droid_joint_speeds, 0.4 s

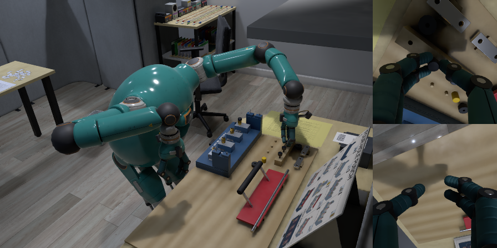R joints 123 113 -76 132 114 -94 -25, 349 -344 144, -1 -1 -100, 30 95 -1, 28, tips 0 -23 145, 12 22 146, -12 21 146. L joints 128 55 -97 84 -72 79 -3, 578 133 61, 0 0 -100, 57 -82 0, 8, tips 0 14 145, 12 -11 147, -12 -12 147. Torso joints 371. Base. Camera 886 -1003 852, -50 70 -52, 84 54 -7

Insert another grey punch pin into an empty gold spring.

[0.00, 0.00, 0.00, 0.00, 0.00, 0.00, 0.00, 0.77, 0.000, 0.000, 0.000, 0.000, 0.000, 0.000, 0.000, 0.000, 0.000, 0.14, 0.05, 0.08, 0.01, 0.09, 0.18, 0.01, 1.00, 0.000, 0.006, 0.001, 0.000, -0.001, 0.002, 0.000, -0.003, 0.001, 0.000, 0.000, 0.000, 0.000]
